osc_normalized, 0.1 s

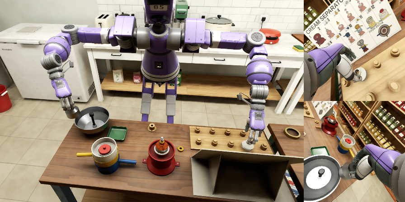R 443 -406 233, 0 0 -100, 81 58 0, 31, tips 15 23 124, 21 69 125, 4 69 125, -13 64 122. L 435 484 102, 1 0 -100, -100 5 -1, 64, tips 15 -8 125, 24 -87 125, 7 -87 125, -10 -40 66. Base. Camera 1124 70 827, -78 -8 -62, -10 99 0

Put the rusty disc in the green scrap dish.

[0.000, 0.000, 0.000, 0.000, 0.000, 0.000, 0.66, 0.000, 0.000, 0.000, 0.000, 0.000, 0.000, 0.000, 0.000, 0.000, 0.000, 0.000, 0.000, 0.010, -0.143, 0.057, 0.000, 0.000, 0.000, -0.34, 0.000, 0.000, 0.000, 0.000, 0.000, 0.000, 0.000, 0.000, 0.000, 0.000, 0.000, 0.000, 0.000, 0.000, 0.000]
